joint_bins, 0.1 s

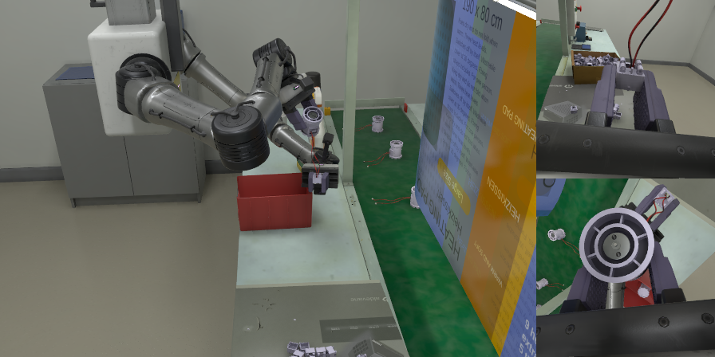R joints 85 53 -72 135 68 -105 -52, 441 -231 1202, 45 -15 -88, -73 -63 -27, 41. L joints 49 -9 -72 56 -24 44 -111, 462 -291 1051, -20 -96 21, -98 20 -2, 21. Torso joints 440. Base. Camera 327 -1498 1712, 1 88 -47, 100 -3 -4

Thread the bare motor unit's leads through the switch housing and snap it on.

128 128 128 128 128 128 128 85 128 128 128 128 128 128 128 0 128 128 128 128
